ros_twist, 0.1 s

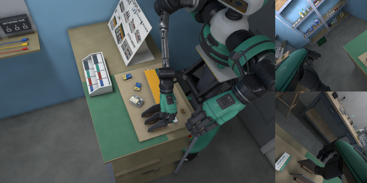R 436 245 979, 22 3 -98, -2 100 3, 18, tips 15 30 125, 23 63 125, 6 63 125, -10 40 66, -22 39 60. L 432 445 1311, 0 0 -100, -100 0 0, 96, tips 15 12 123, 21 -106 124, 4 -106 125, -13 -107 122, -28 -104 102. Base. Camera 756 674 1926, -21 -53 -82, -94 34 3

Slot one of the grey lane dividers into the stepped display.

right_twist: {linear: {x: -0.004, y: 0.001, z: -0.051}, angular: {x: 0.03, y: 0.03, z: -0.05}}
right_gripper: {position: 0.018}
right_thumb: {thumb_x: 0.000, thumb_y: 0.000, thumb_z: 0.000}
right_index: {index_x: 0.000, index_y: 0.000, index_z: 0.000}
right_middle: {middle_x: 0.000, middle_y: 0.000, middle_z: 0.000}
right_ring: {ring_x: 0.000, ring_y: 0.000, ring_z: 0.000}
right_little: {little_x: 0.000, little_y: 0.000, little_z: 0.000}
left_twist: {linear: {x: 0.000, y: 0.000, z: 0.000}, angular: {x: 0.00, y: 0.00, z: 0.00}}
left_gripper: {position: 0.096}
left_thumb: {thumb_x: 0.000, thumb_y: 0.000, thumb_z: 0.000}
left_index: {index_x: 0.000, index_y: 0.000, index_z: 0.000}
left_middle: {middle_x: 0.000, middle_y: 0.000, middle_z: 0.000}
left_ring: {ring_x: 0.000, ring_y: 0.000, ring_z: 0.000}
left_little: {little_x: 0.000, little_y: 0.000, little_z: 0.000}
cmd_vel: {linear: {x: 0.000, y: 0.000}, angular: {z: 0.00}}
